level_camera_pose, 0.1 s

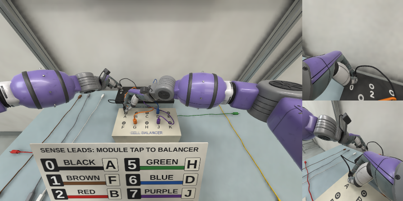R -118 375 313, -56 77 -32, -50 0 86, 1, tips 16 37 124, 16 59 125, 7 45 62, -10 43 56. L -185 381 487, 55 77 32, 50 0 -86, 1, tips 15 -35 124, 16 -58 125, 7 -45 63, -10 -43 56. Base. Head 0 46. Camera 511, 0 72 70, 100 0 0
R470594328444577468450500586001t500500500i500500500m500500500r500500500 L454595372555577532550500414001t500500500i500500500m500500500r500500500 B500500500 E500500

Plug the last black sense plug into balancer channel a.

R470595328444577468450500586000t501512496i502487495 L454597371555577532550500414000t502487495i502513495
